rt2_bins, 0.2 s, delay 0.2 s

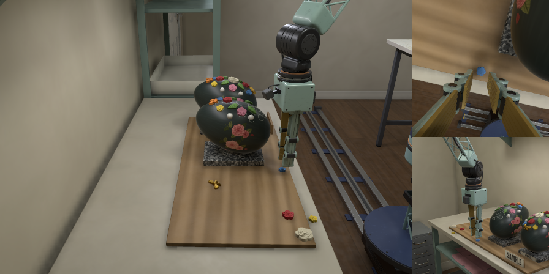R 762 438 923, 0 0 -100, 11 -99 0, 31. Base. Camera 966 1412 1446, 3 -90 -43, -100 -3 -1

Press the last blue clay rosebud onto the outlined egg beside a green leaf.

0 128 128 119 128 128 123 209 128 128 128
